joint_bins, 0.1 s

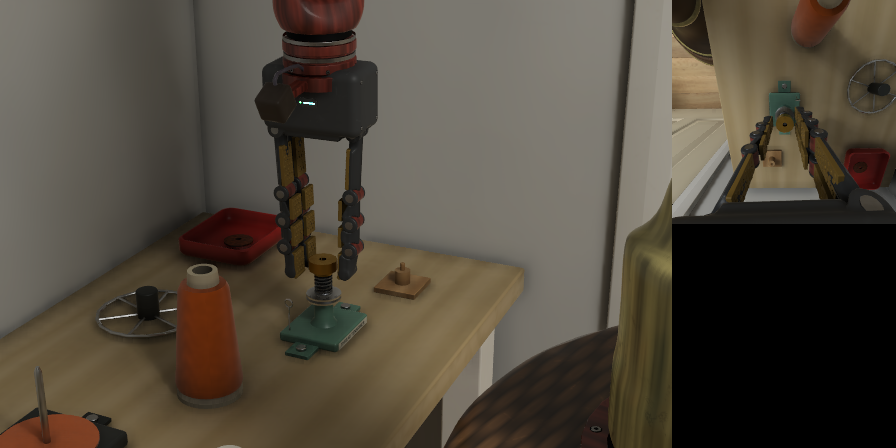R joints 28 22 36 88 0 33 47, 530 -266 83, 0 0 -100, 97 26 0, 34. Torso joints 261. Base. Camera -81 457 496, 59 -71 -38, -78 -63 -1

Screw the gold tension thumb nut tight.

128 128 128 128 129 127 81 65 128 128 128 128
